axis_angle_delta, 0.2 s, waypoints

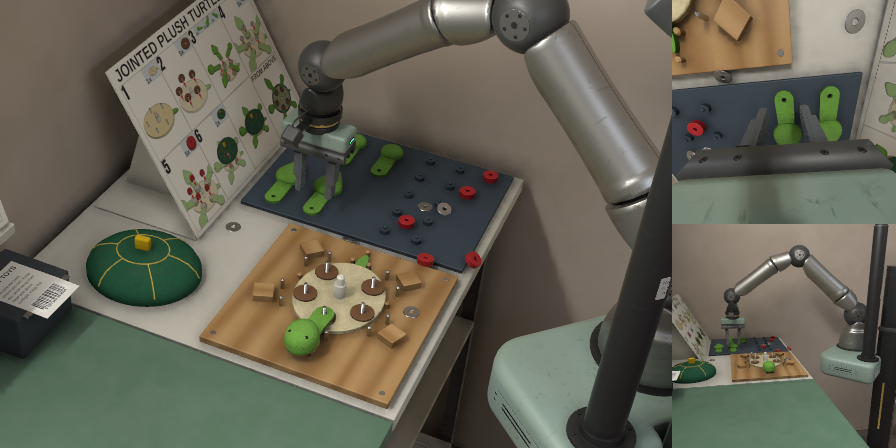R 541 309 42, 0 0 -100, 72 69 0, 42. Base. Camera -821 904 1104, 72 -34 -61, -38 -92 6

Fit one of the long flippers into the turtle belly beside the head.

position: 0.1 -0.1 -1.9; rotation: 0.00 0.00 1.00 0.5
base: 0.0 0.0 0.0
